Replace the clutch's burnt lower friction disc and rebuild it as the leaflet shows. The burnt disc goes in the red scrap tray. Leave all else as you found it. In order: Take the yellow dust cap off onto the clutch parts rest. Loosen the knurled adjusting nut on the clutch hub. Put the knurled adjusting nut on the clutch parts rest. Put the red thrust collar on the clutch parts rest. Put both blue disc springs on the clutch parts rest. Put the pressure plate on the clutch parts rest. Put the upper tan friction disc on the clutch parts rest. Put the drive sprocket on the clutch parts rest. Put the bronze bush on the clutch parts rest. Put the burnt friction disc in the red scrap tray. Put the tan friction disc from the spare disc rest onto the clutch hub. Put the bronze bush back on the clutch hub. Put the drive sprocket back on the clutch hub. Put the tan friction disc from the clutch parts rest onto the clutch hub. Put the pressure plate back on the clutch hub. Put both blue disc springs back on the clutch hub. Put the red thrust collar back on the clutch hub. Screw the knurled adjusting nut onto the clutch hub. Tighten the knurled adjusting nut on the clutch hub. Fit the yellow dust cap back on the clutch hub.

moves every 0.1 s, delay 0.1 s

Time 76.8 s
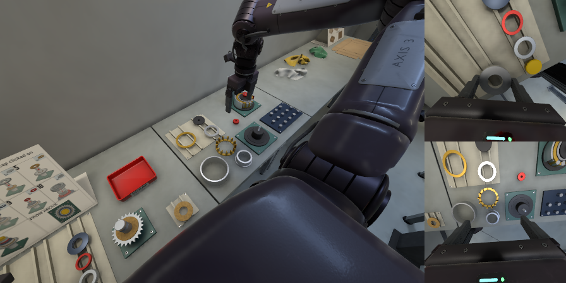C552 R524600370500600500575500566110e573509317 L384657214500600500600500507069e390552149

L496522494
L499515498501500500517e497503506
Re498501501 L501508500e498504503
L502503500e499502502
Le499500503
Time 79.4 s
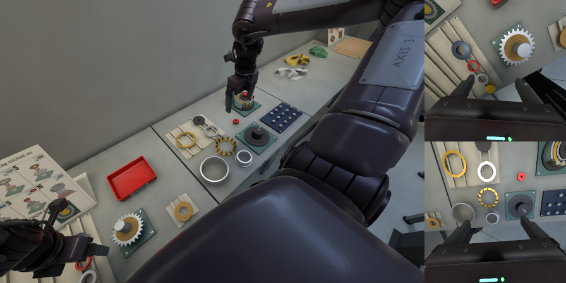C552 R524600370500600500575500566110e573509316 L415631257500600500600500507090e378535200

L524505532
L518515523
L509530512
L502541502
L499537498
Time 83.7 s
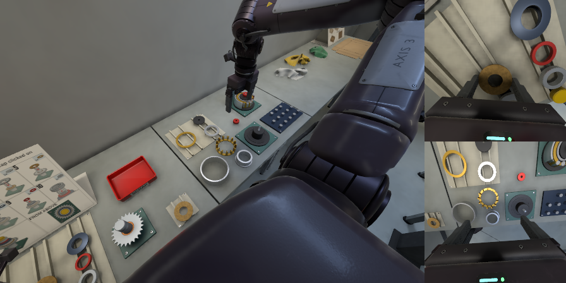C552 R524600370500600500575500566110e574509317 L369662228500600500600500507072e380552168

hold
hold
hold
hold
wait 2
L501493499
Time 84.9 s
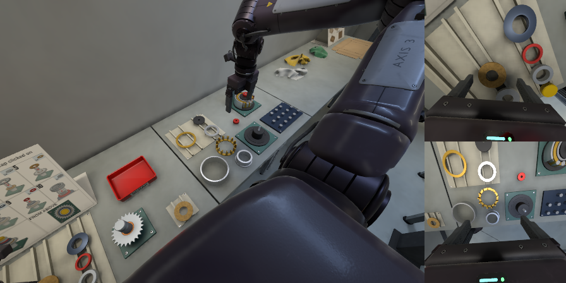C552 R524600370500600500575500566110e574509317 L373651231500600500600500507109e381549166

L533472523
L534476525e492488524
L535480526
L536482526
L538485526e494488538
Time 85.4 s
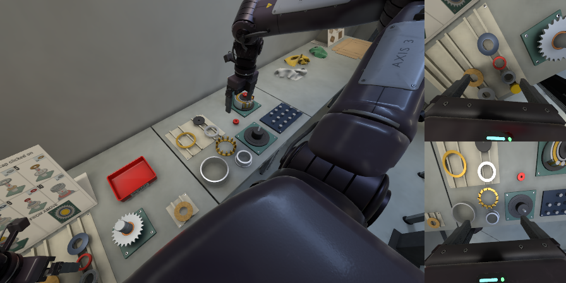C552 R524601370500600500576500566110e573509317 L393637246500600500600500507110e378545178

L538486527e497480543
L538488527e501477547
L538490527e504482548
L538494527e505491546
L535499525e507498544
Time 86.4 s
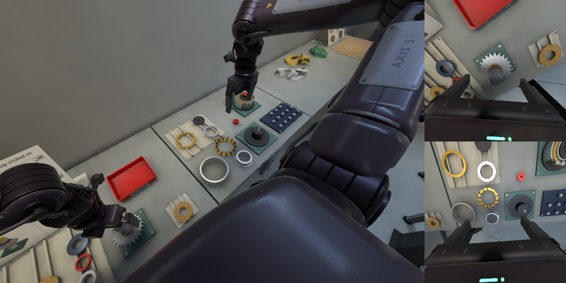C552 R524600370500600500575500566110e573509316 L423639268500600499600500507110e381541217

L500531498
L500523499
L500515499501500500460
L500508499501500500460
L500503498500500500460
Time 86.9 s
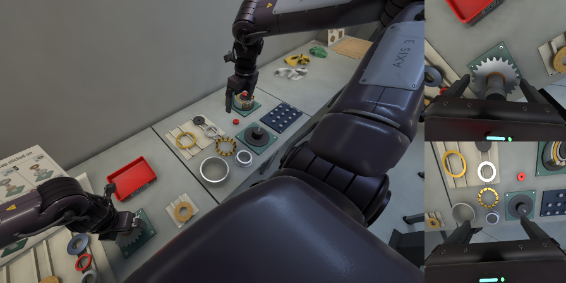C552 R524600370500600500575500566110e573509316 L423653268500600500600500507110e381548219

hold
hold
L500500499500500500490
L500500499500500500490
L500500499500500500490
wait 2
L500495499
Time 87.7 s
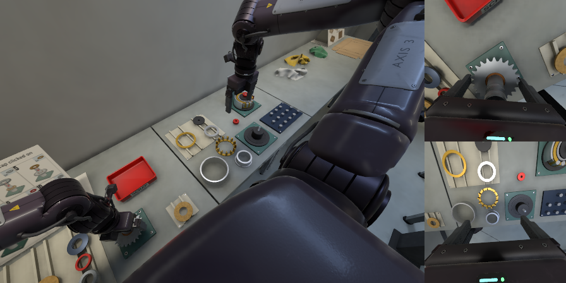C552 R524600370500600500575500566110e573509317 L423654269500600500600500507104e381548220

L500488499
L500475499
L500464498
L500460498
L499463498
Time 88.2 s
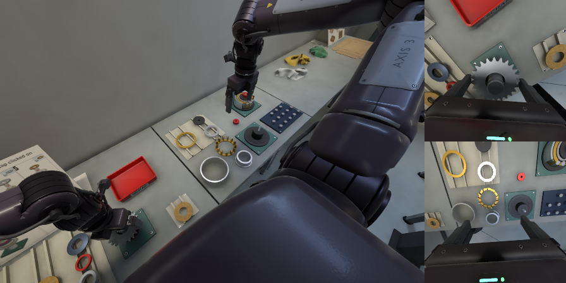C552 R524600370500600500575500566110e574509316 L423640268500600500600500507104e381541216

L490472495e500476488
L478481492e499477481
L465489489e495489471
L455497485e494499467
L450503483e495504468
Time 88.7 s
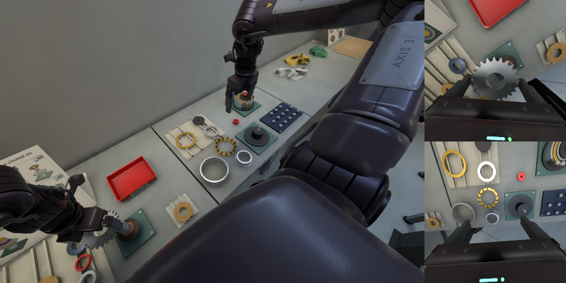C552 R524600370500600499575500566110e573509316 L409631264500600500600500507104e378534202

L449507483e496505470
L450509484e497509474
L451511485
L452514484
L452516484
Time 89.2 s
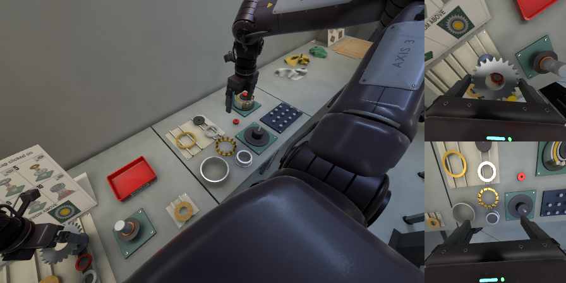C552 R524600370500600500575500566110e574509317 L381637256501600500600499507104e377539188

L453519484
L455522485
L459525487
L464529489
L474531492e498519510
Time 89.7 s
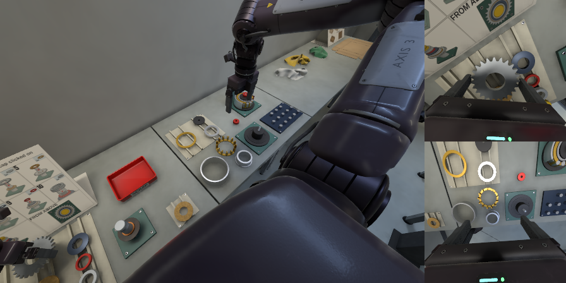C552 R524600370500600500575500566110e574509317 L357652249501600500600499507104e377545187

L485529495e499520510
L494522497
L500515499501500501510
L502508500
L502502500
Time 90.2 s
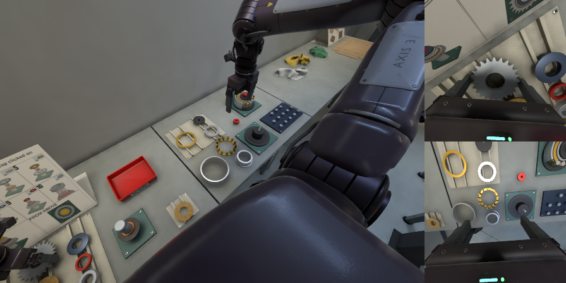C552 R525600370500600500575500566110e574509316 L353663247500600500600500507104e377552190

L501500500
hold
hold
hold
hold
hold
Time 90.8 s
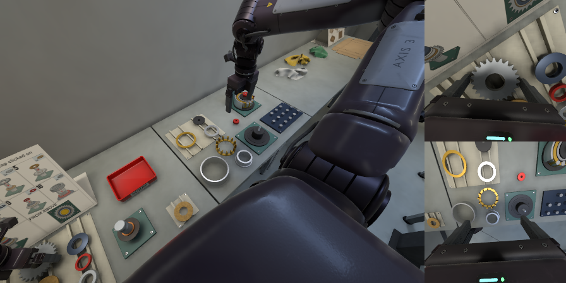C552 R524600370500600500575500566110e574509317 L352663248500600500600500507110e376552190

L501493499
L502485500500500500460
L508474502500500500460
L516465503500500500460
L527464506
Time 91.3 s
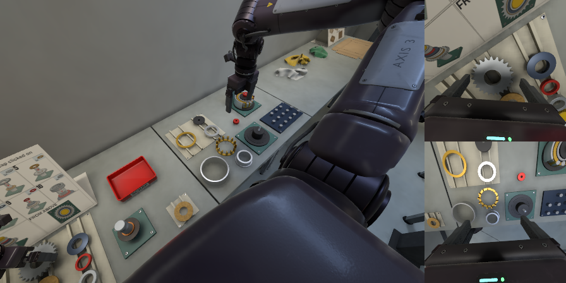C552 R524600370500600500575500566110e574509316 L356653249499600501600501507099e377548186

L537467510499500499460e500486498
L543472512499500499473e500489504
L545476513e500491507
L547480512e500493512
L548481514e500491518
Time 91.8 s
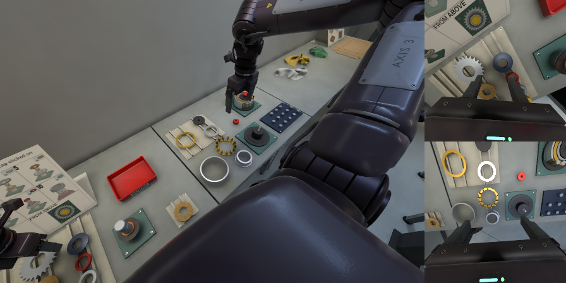C552 R524600370500600500575500566110e574509317 L379638255500600500600500507058e377542186

L549484514
L550486514e501491527
L550489514e503487532
L549491513e504489533
L548495513
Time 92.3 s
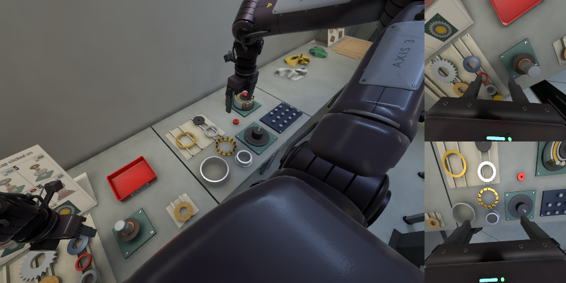C552 R524600370500600500575500566110e573509317 L406631263500600500600500507058e378536201

L546500512
L537507509
L525514506
L512525503
L503534500
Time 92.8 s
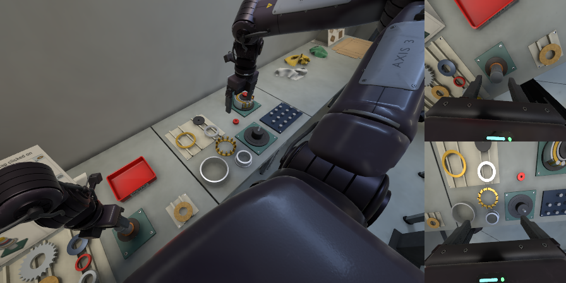C552 R524600370500600500575500566110e573509316 L423637268500600499600500507058e380541216

L500534498
L499530498
L500522498
L500514499501500500460
L500507499501500500460
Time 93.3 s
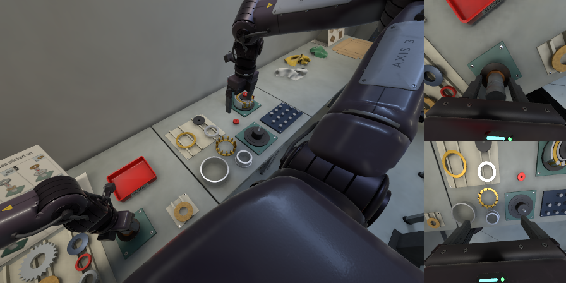C552 R524600370500600500575500566110e574509316 L424652268500600500600500507058e381549218

L500503499500500500460
hold
hold
L500499498500500500460
L500499498501500500490
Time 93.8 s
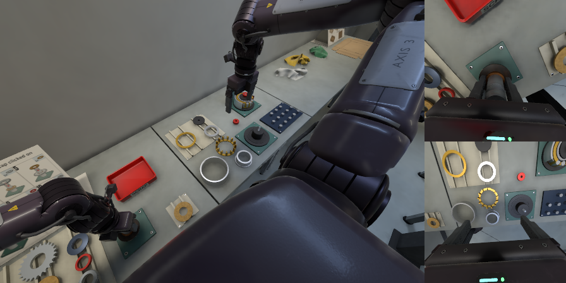C552 R524600370500600500575500566110e573509316 L423653268500600499600500507041e381550219

L500499499501500500490
L500500499500500500490
hold
hold
L500494498
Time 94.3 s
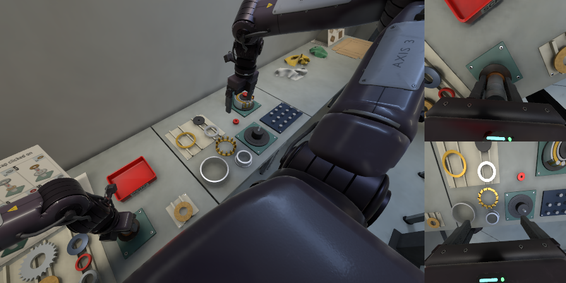C552 R524600370500600500575500566110e573509316 L423653268500600500600500507041e381550218

L500487498
L500476499
L500467499e501480498
L500463498
L498464498e502475495
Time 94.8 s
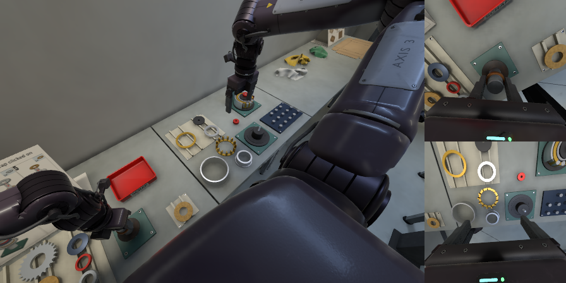C552 R524600370500600500575500566110e573509316 L423637268500600500600500507041e380542215

L490472499e502474493
L480482499e501482490
L467492500
L456501500
L452508500
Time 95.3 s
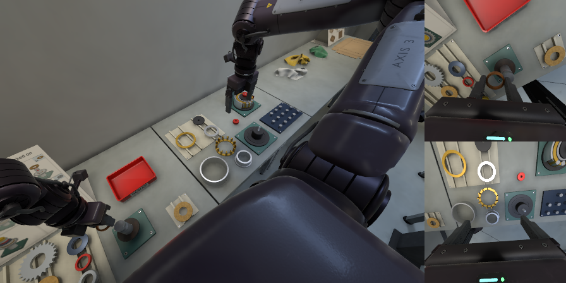C552 R524600370500600500575500566110e573509316 L409631269501600500600499507041e379535207

L452512500500500501500
L454515501
L455518501
L457521501
L459525500
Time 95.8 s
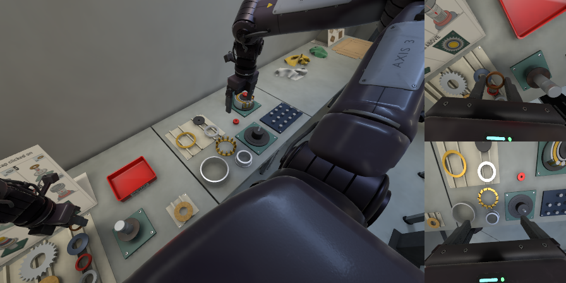C552 R524600370500600500575500566110e574509316 L382642271500600500600500507041e378540204

L462529500
L467532500
L477533500
L488531500
L496524500
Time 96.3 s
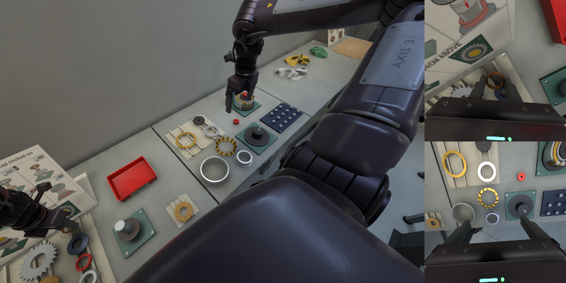C552 R524600370500600500575500566110e574509316 L369658271500600500600500507041e378549208

L500516499501500500517
L501508499
L500503499
hold
hold
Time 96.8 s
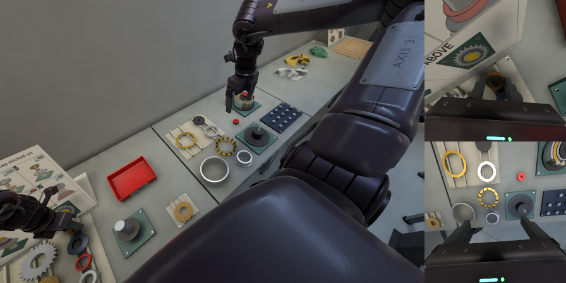C552 R524600370500600500575500566110e574509316 L368663271500600500600500507055e378552210

hold
hold
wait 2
L500493498
L501485498500500500532e500490500
L506474499
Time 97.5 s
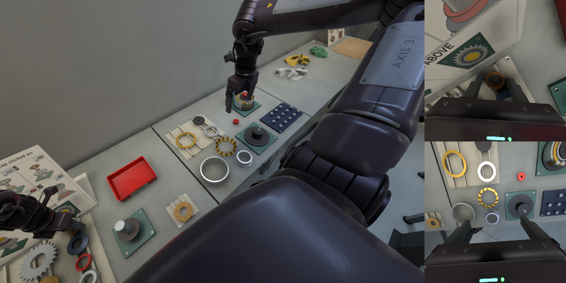C552 R524600370500600500575500566110e574509316 L369661271500600500600500507058e378549209

L514466498
L523464497
L531466497
L538470497
L541474497e502487501
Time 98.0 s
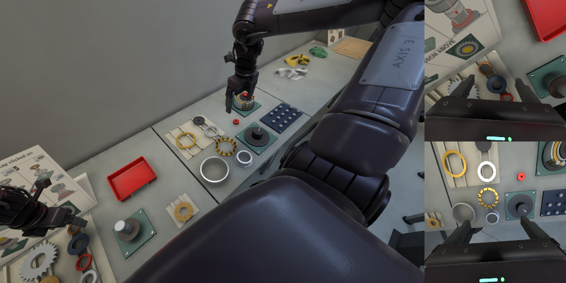C552 R524601370500600500575500566110e574509317 L380644271500600501600500507090e377541203

L543478497e503489506
L544481497e503492508
L545484497e503494511
L546487497e504494515
L546491497e505495519
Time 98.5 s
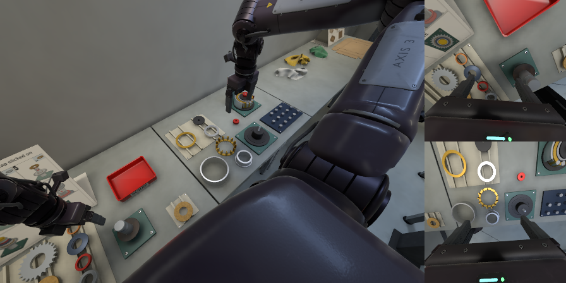C552 R524600370500600500575500566110e573509316 L407632269500600500600500507090e379536206

L544497497e508490523
L535505497e507492521
L524514497
L512526498
L503535498e500527512
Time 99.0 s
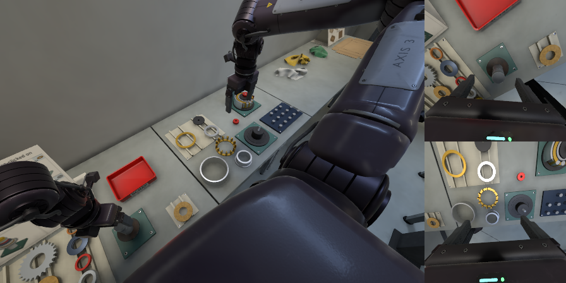C552 R524600370500600500576500566110e573509316 L423635268500600500600500506090e381536217

L500537498
L499533498
L500524499
L501515499500500500460
L500508498500500500460
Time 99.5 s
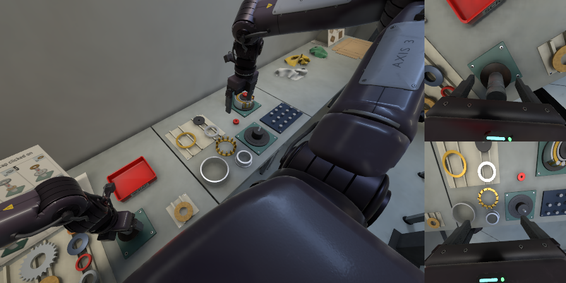C552 R524601370500600500575500566110e574509316 L424654268500600500600500507090e382547220

L500503498501500500460
L500501498501500500460
L500500499500500500460
L500500499500500500490
L500500499500500500490
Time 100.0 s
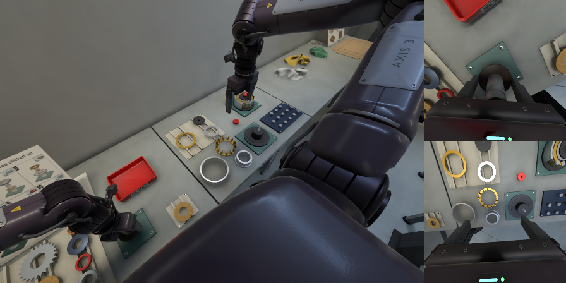C552 R524601370500600500575500566110e573509317 L423654268500600500600500507072e381548220

L500500499500500500490
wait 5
L500494499
L500487498
L500475498
L500465498e499478493
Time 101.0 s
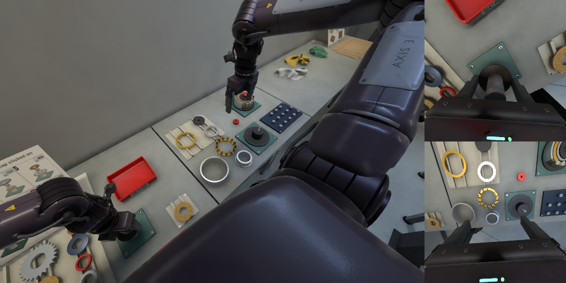C552 R524600370500600500575500566110e574509316 L424646268500600500600500507072e381545218

L500460498e500476492
L499462500e501478493
L497471509
L493481519
L489492532
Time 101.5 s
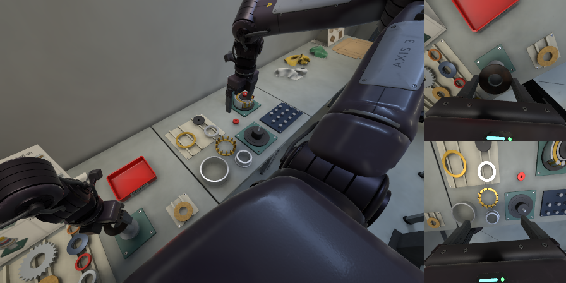C552 R524600370500600500575500566110e573509317 L422631273500600500600500507072e382534218

L486500542
L486506545
L486511544e516507533
L486514543e518508533
L486517542e521512534
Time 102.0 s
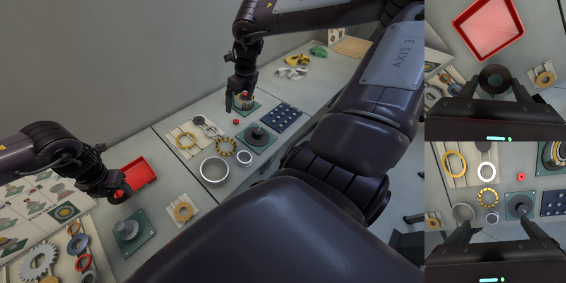C552 R524601370500600500575500566110e574509316 L415635297500600499600500507072e390537233

L486522541501499501500
L486526538
L489528531
L492527522
L496521511
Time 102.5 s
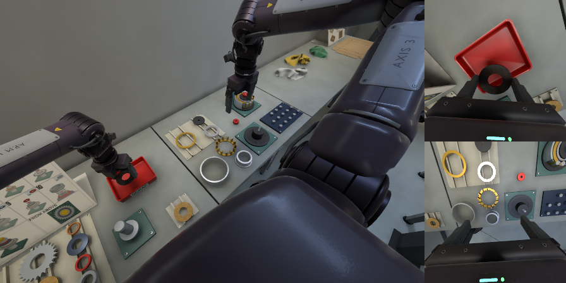C552 R524600370500600500575500566110e574509316 L408649317500600499600500508072e403548249

L498515502
L499507499
hold
hold
hold
L500508498
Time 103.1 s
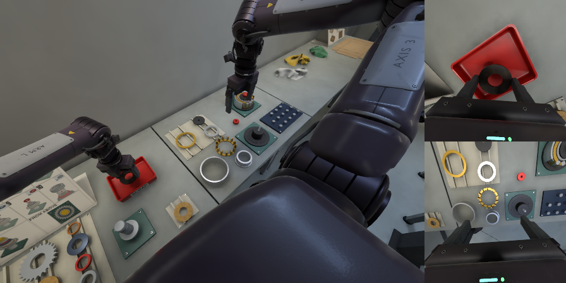C552 R524600370500600500575500566110e574509316 L408653318500600500600500507072e404551250

L501518498
L501524497
L500524498
L499518498
L500511498500500500510
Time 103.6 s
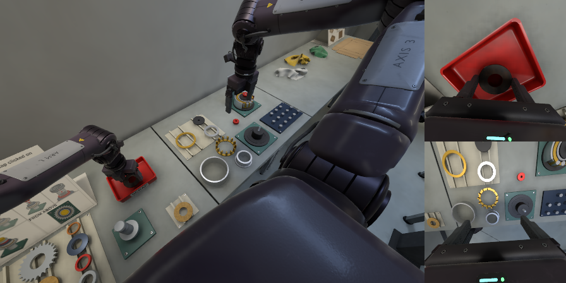C552 R524600370500600500575500566110e574509316 L408665318500600500600500508072e407559252

L500505498500500500507
L501502498501500500515
hold
L500500498500500500500
hold
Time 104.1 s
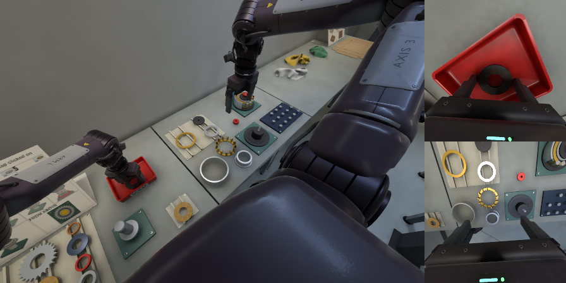C552 R524600370500600500575500566110e573509316 L408667318500600500600500508087e408560252

L500498498
L500492498
L500485498e499489501
L500476498e497483500
L500471498
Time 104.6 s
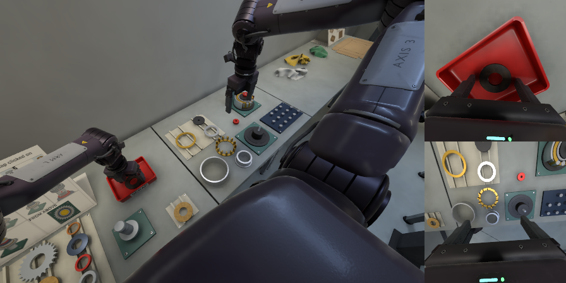C552 R524600370500600500575500566110e574509316 L408660318500600500600500507087e406555251

L500476498
L500485497
hold
L500498498
L500499498
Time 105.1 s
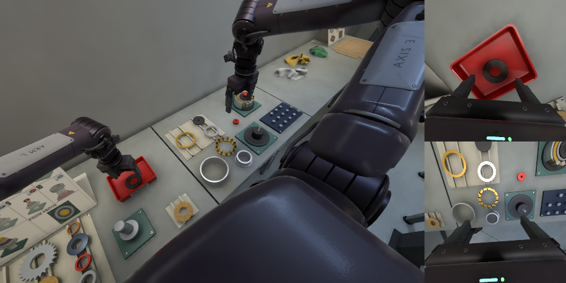C552 R524600370500600500575500566110e573509316 L408653318500600500600500507087e404551250

hold
hold
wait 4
L504493495500500500503
L510488492500501500500
L523487485
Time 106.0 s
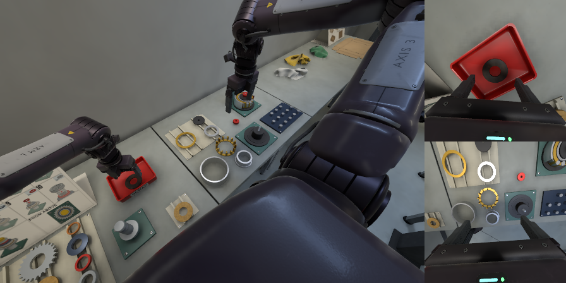C552 R524600370500600500575500566110e574509316 L410651317500600500600500507090e403549249

L537491478500502500500e493490494
L543495474500502500500
L545499473500503500500
L546503473500504500500
L546505474500504499500
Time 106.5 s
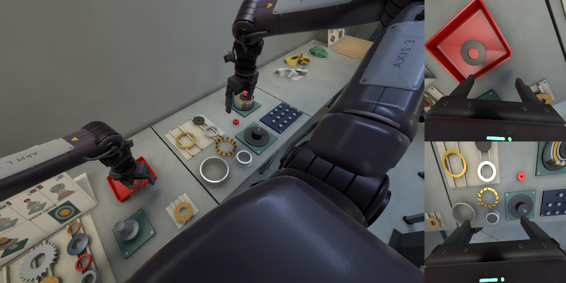C552 R524601370500600500575500566110e573509316 L433649304499600500600501502090e399547246

L547507474500504499500e507505507
L546508473500504500500
L545510473500504500500
L545512474500503499500
L539513477500502500500
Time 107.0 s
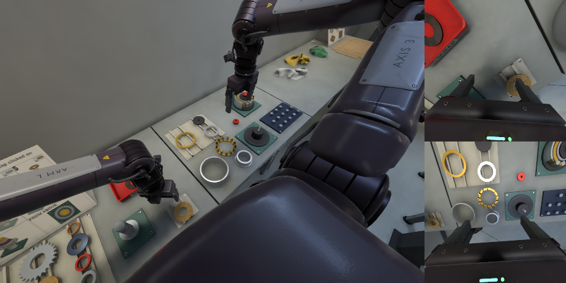C552 R524600370500600500575500566110e573509316 L458654290500600500600500495090e404552251

L531513481500502500500e517510512
L520512487e512507508
L511509493
L504505497
L500502498
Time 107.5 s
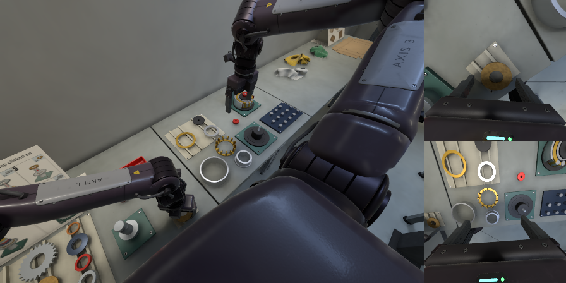C552 R524600370500600500576500566110e573509316 L468660284500600500600500493090e410557254

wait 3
L500499499
hold
L500499500
hold
hold
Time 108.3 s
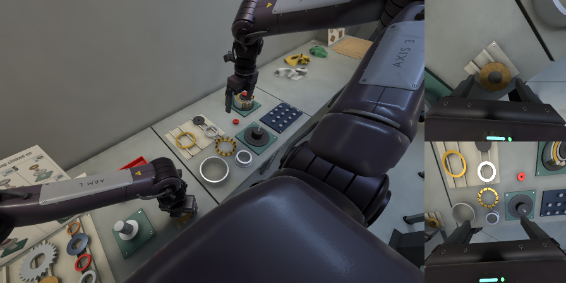C552 R524600370500600500575500566110e573509316 L468660285500600500600500493090e410557254

hold
L500504499
L499508499500500500472
L500506499
L500503499
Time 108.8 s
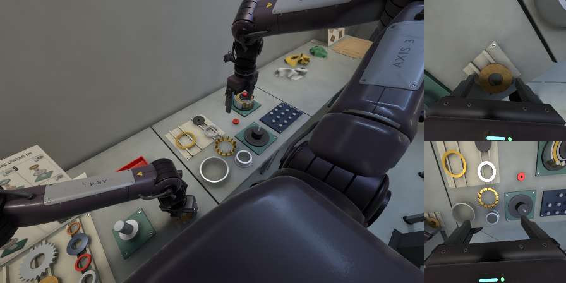C552 R524600370500600500575500566110e573509316 L468663285500600500600500493085e411558255

L500501499
hold
L500499499500500500490
L500499498500500500490
L500498499500500500490
L500493499
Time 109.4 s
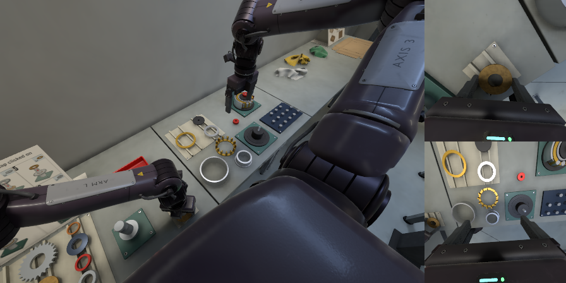C552 R524600370500600500575500566110e573509316 L468663285500600500600500493073e411558255

L500486498
L495474497
L489464495
Re497500502 L480461491500499500500e480475486
L472464487500498500500e477475480
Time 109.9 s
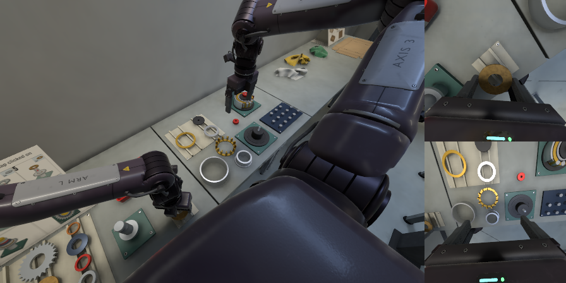C552 R524600370500600500575500566110e573509316 L463648283500600500600500494073e404549250

L467468486500497500500e473478474
L463472485499496500500e475472471
L460476484499496500500e476469467
L458480483500496500500e477478463
L457485482500496500500e477487460
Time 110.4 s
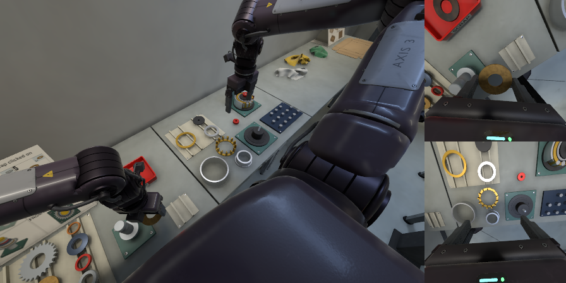C552 R524600370500600500575500566110e573509316 L440632275500600500600500502073e389535232

L457490482500496500500e480493460
L462497484500497500500e485497466
L469504487500498500500
L481508492500498501500
L491509496
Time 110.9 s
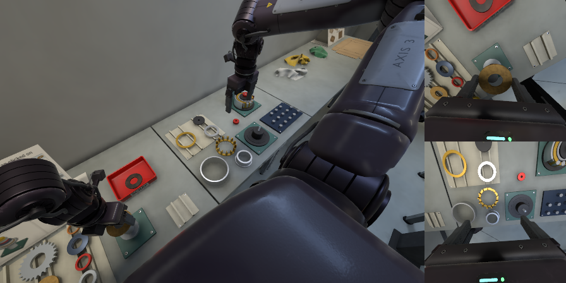C552 R524600370500600500575500566110e574509317 L424633269500600500600500506073e382534216

L497505498
hold
hold
hold
hold
